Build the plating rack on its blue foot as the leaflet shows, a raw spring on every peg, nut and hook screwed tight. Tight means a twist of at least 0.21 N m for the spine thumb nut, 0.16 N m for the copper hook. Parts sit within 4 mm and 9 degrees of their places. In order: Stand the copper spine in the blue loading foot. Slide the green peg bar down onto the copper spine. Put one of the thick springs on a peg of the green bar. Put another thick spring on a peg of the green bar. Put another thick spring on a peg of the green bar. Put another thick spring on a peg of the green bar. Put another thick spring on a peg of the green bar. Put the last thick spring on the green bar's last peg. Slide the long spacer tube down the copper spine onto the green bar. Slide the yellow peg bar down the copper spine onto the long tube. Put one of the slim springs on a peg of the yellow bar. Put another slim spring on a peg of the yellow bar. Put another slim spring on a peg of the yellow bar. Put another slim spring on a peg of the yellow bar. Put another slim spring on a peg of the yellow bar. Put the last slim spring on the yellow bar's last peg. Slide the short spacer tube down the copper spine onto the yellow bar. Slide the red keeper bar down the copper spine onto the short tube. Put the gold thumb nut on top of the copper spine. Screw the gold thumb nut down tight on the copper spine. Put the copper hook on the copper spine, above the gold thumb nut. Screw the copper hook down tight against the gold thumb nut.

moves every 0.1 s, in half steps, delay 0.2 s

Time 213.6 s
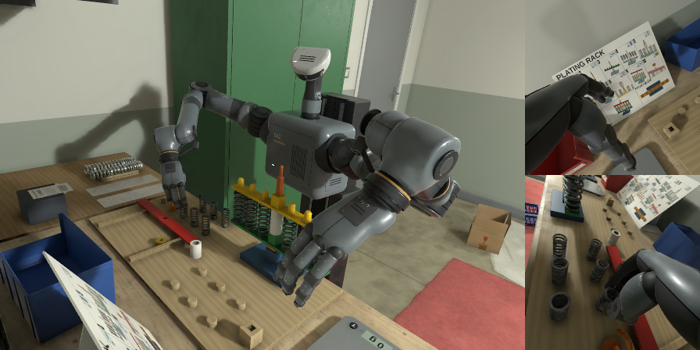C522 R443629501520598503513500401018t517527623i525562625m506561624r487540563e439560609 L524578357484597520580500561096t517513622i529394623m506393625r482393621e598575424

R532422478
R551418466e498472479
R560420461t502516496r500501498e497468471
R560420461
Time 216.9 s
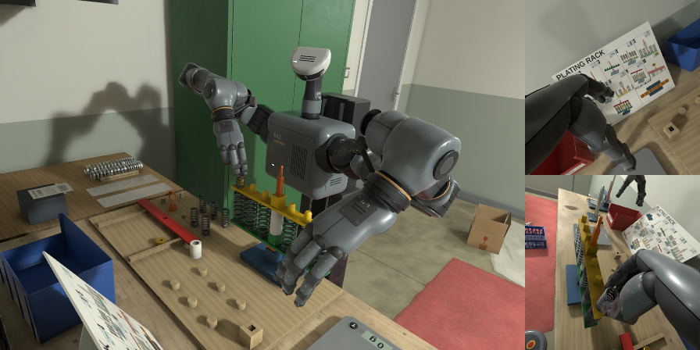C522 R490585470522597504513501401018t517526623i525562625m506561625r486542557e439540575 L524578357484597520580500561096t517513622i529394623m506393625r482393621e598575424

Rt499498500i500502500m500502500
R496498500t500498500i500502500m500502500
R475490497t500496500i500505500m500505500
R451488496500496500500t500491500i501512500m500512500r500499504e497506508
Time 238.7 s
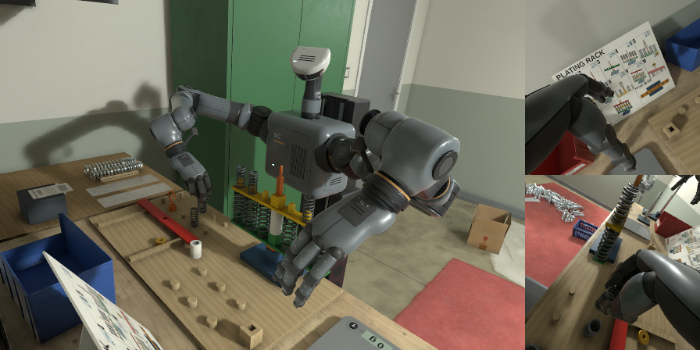C522 R460612481517598514562501422018t517528624i525563624m506563625r487542557e431561582 L524578357484597520580500561096t517513622i529394623m506393625r482393621e598575425

R539436426498532501500
R548434431498532501500
R551434434498532501500
R558434440498532501500e530444457
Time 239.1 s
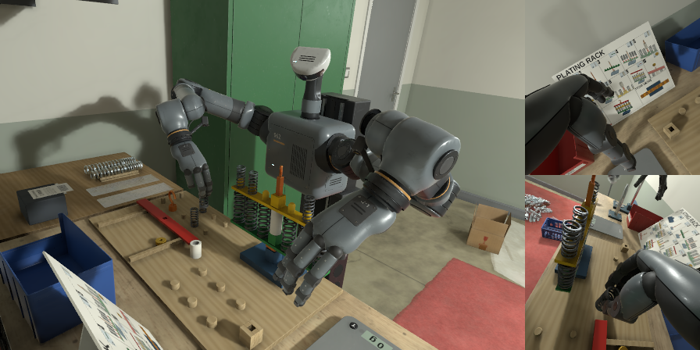C522 R466598464519598509541501409018t517528623i525563624m506563625r486542556e434553570 L524578357484597520580500561096t517513622i529394623m506393625r482393621e597575424

R568436449500532500500e537438463
R580440463500532500500e543436472
R589446479498534501500e546432486
R595452496498534501500e550432495
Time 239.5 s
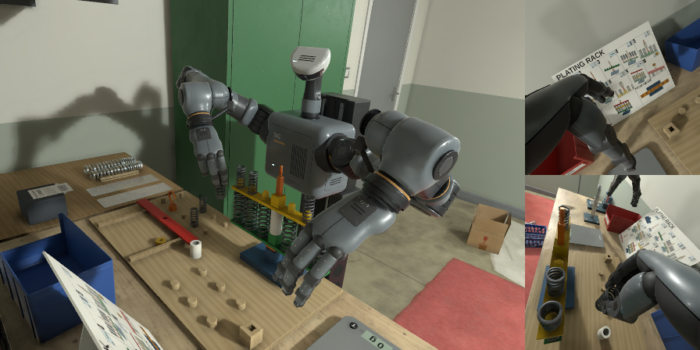C522 R480584451521598505518501402018t517528623i525563624m506563625r486542556e440542561 L524578357484597520580500561096t517513622i529394623m506393625r482393621e598575425

R600458511499532498500e554434500
R586476515499526498500e548446502
R559498513498518501500
R533510506500510500500
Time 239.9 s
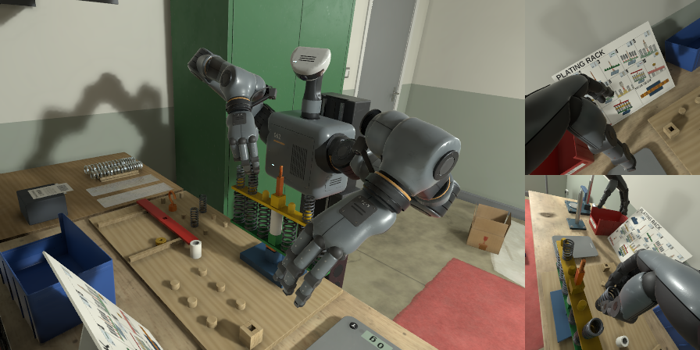C522 R498575450521598500497501400018t517528623i525563624m506563625r486542556e451527559 L524578357484597520580500561096t517513622i529394623m506393625r482393621e597575424

hold
R500502500
hold
hold
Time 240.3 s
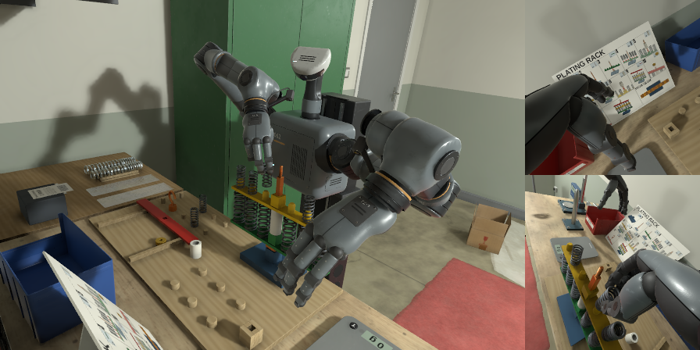C522 R507576452521598498487500401018t517528623i525563624m506563625r486542556e456522558 L524578357484597520580500561096t517513622i529394623m506393625r482393621e597575424

hold
R502508499501500502500
R502520499502500504500
R502526499
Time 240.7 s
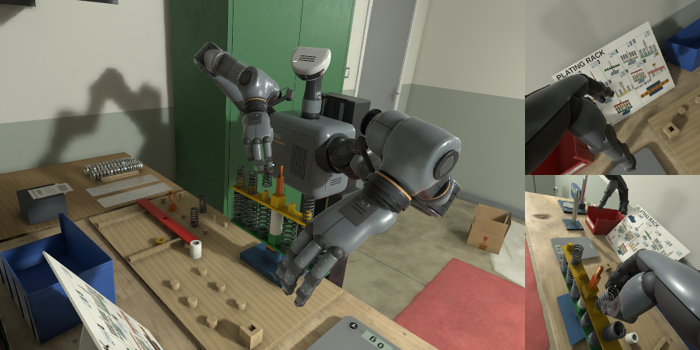C522 R507576452521598497488500401018t517528623i525563624m506563625r486542556e456522559 L524578357484597520580500561096t517513622i529394623m506393625r482393621e597575424

R502528499499500503500
R501532502
R499530503
R500518500
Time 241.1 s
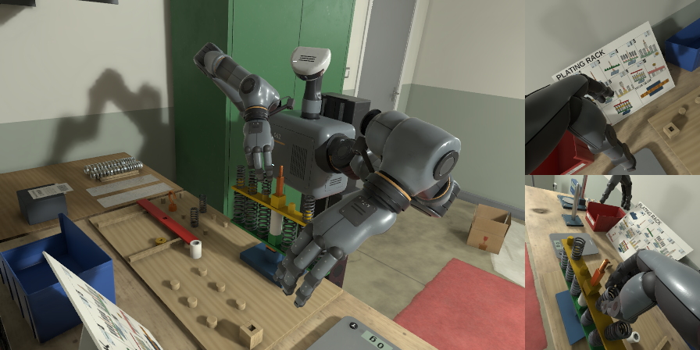C522 R507581452519598498488500401018t517528623i525563624m506563625r486542556e457522557 L524578357484597520580500561096t517513622i529394623m506393625r482393621e597575424

hold
hold
hold
hold
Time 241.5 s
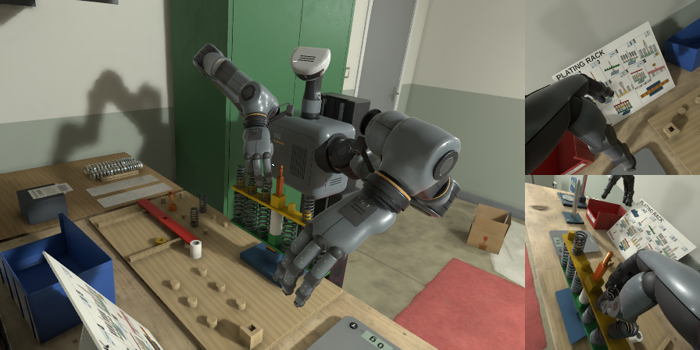C522 R507585452519598498488500401018t517528623i525563624m506562625r486542556e456523556 L524578357484597520580500561096t517513622i529394623m506393625r482393621e597575424

hold
R498500501
Rt501511497i500495499m500493497
Rt500504499i500498499m500497499
R500498500t500499500i500501500m500501500
Rt500499500i500502500
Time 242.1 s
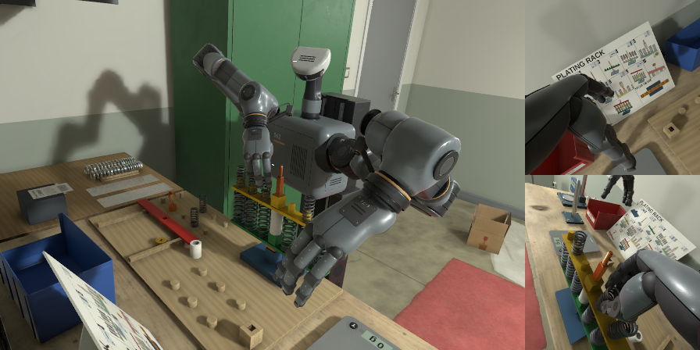C522 R507585452519598498488500401018t517528623i525563624m506563625r486542556e456523556 L524578357484597520580500561096t517513622i529394623m506393625r482393621e597575424

Rt500499500i500502500m500502500
Rt500498500i500503500m500502500
R501494502t500495500i501505500m500507500r500499502
R503470501t500490500i501511500m500512500r500499505e507490506
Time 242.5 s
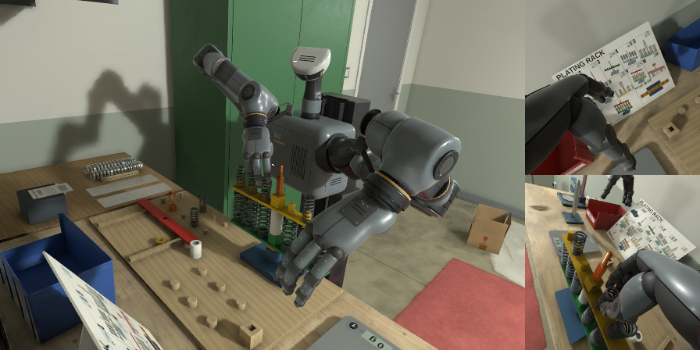C522 R507585452519598498488500401023t517526624i525565624m506565625r486542556e456523556 L524578357484597520580500561096t517513622i529394623m506393625r482393621e597575424

R500442500t500489500i501512500m500513500r500499505e508488510
R494426500500498500500r500499506e503492512
R480430499500494500500t500496500r500499505e496500510
R448472495500486504500t500499500r500499504
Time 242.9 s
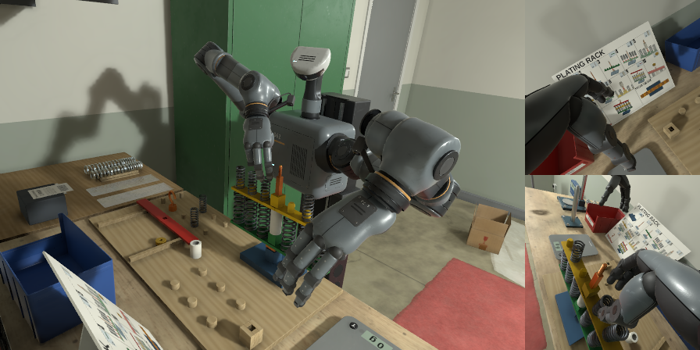C522 R507577452519598498488500401045t517516624i526577624m506577625r487541561e457522558 L524578357484597520580500561096t517513622i529394623m506393625r482393621e597575425

R422522495499478507500r500500503
R413552503498474505500
R415562515498474505500
R425566528499474507500e459546532
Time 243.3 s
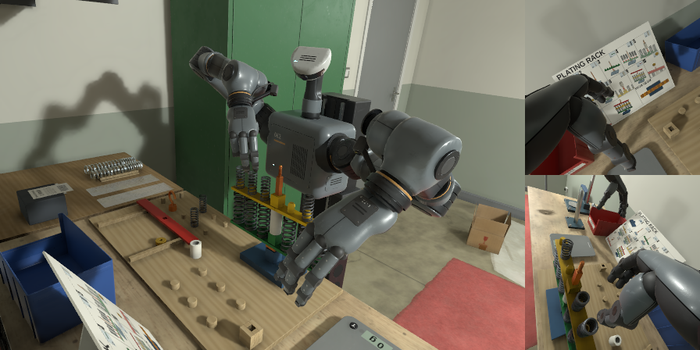C522 R495574451516599499500499400049t517514624i527579624m506580625r487540566e452526560 L524578357484597520580500561096t517513622i529394623m506393625r482393621e598575425

R433566538499474507500e464542538
R437566543499476507500
R437568547499476507500
R435570548499474507500
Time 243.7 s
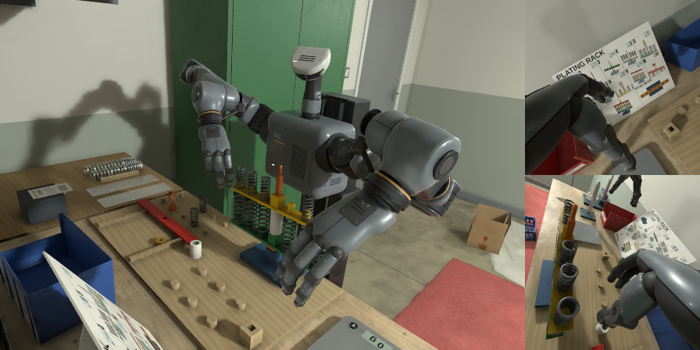C522 R478588457511599500520498402049t517514624i527579624m506580625r487540567e442536567 L524578357484597520580500561096t517513622i529394623m506393625r482393621e597575425

R438568549499474507500
R445566555500474506500e484538545
R451564561500474506500e490532549
R461564570499474507500
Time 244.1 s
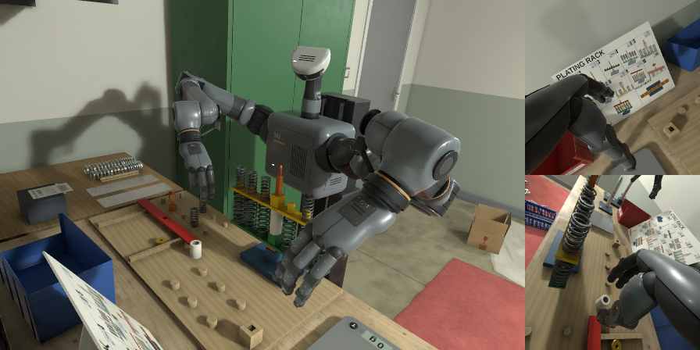C522 R464604468506600500539498408049t517514624i527579624m506580625r487540567e435548577 L524578357484597520580500561096t517513622i529394623m506393625r482393621e598575425

R470560575499476507500
R479550571500478506500
R488538561500482504500
R496522534499490503500
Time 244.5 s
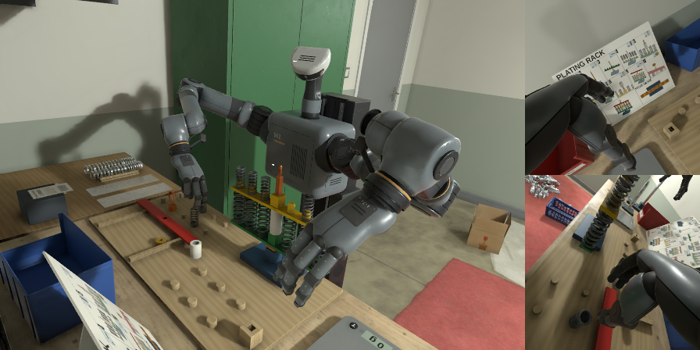C522 R456617483501600499556499417049t517514624i527579624m506580625r487540567e434555589 L524578357484597520580500561096t517513622i529394623m506393625r482393621e597575424

R500508511501496502500
R500500500
hold
R500502500t500503500i500497500m500497500
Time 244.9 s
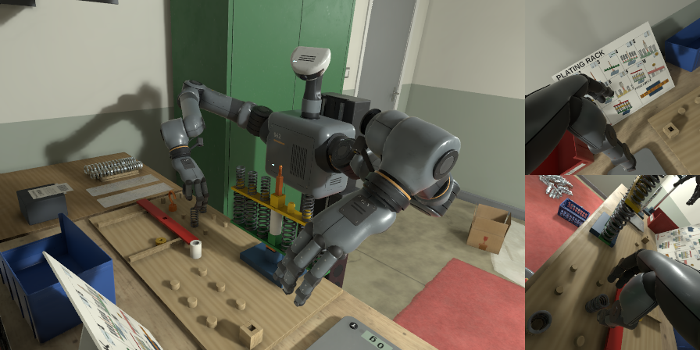C522 R455621490499600499561500421049t517514624i527579624m506580625r487540567e435558596 L524578357484597520580500561096t517513622i529394623m506393625r482393621e597575425

R500518500502500499500t500505500i500495500m500494500
R500534500t500505500e496504491
R499540498t500505500i500495500m500494500
R499536498502500499500t500504500i500496500m500494500
